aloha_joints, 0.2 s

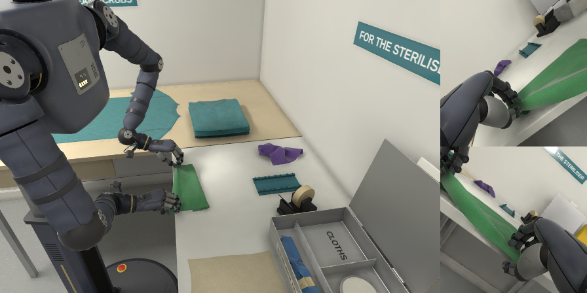R joints 20 10 -118 76 -60 -80 119, 267 63 851, 54 21 -81, 76 30 58, 28, tips 15 26 124, 21 68 125, 4 69 125, -12 65 122, -28 67 109. L joints 22 53 -118 106 -56 -87 135, 250 266 891, 42 4 -91, -90 -8 -42, 1, tips 16 -41 123, 21 -56 124, 4 -57 125, -13 -52 122, -28 -54 109. Torso joints 937. Base. Camera 496 -663 1611, -6 83 -56, 100 6 -1
[0.382, 0.932, -2.060, 1.858, -0.984, -1.527, 2.349, 0.01, 0.016, -0.041, 0.123, 0.021, -0.056, 0.124, 0.004, -0.057, 0.125, -0.013, -0.052, 0.122, -0.028, -0.054, 0.109, 0.344, 0.174, -2.057, 1.330, -1.054, -1.399, 2.081, 0.29, 0.015, 0.026, 0.124, 0.021, 0.068, 0.125, 0.004, 0.069, 0.125, -0.012, 0.065, 0.122, -0.028, 0.067, 0.109, 0.937, 0.000, 0.000, 0.000]

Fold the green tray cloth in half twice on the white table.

[0.382, 0.932, -2.060, 1.859, -0.984, -1.527, 2.348, 0.00, 0.016, -0.043, 0.122, 0.021, -0.053, 0.124, 0.004, -0.057, 0.125, -0.013, -0.052, 0.122, -0.028, -0.054, 0.109, 0.346, 0.175, -2.056, 1.331, -1.058, -1.399, 2.084, 0.23, 0.015, 0.028, 0.124, 0.021, 0.064, 0.125, 0.004, 0.066, 0.125, -0.012, 0.063, 0.122, -0.028, 0.065, 0.109, 0.937, 0.000, 0.000, 0.000]
